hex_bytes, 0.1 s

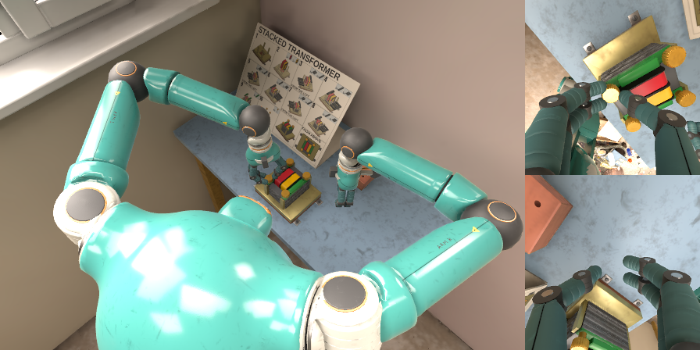R 178 840 464, 0 100 -1, -3 -1 -100, 25, tips 0 -22 145, 12 21 147, -12 20 146. L -26 803 509, 10 99 -1, 98 -10 16, 13, tips 0 16 146, 12 -15 146, -12 -14 146. Base. Camera 916, -5 84 54, 100 6 0

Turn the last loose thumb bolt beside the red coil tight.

800800800800800800CCE8008008008008008008008008007F67F57FF7F97E7AD6FFF800800800800800800800800800800800800
